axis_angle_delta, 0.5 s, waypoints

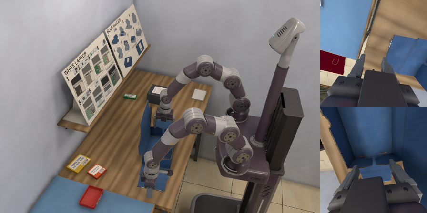R 456 -110 883, 1 0 -100, 100 5 1, 90. L 439 327 851, 0 0 -100, 6 -100 0, 50. Base. Camera 259 1304 2174, 12 -77 -62, -98 -19 4

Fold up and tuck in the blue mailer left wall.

right position: 0.0 0.0 -0.9; rotation: 0.03 1.00 0.09 0.9; gripper: 9.0
left position: 0.3 -0.2 -1.1; rotation: -0.07 0.07 -1.00 0.5
base: 0.0 0.0 0.0
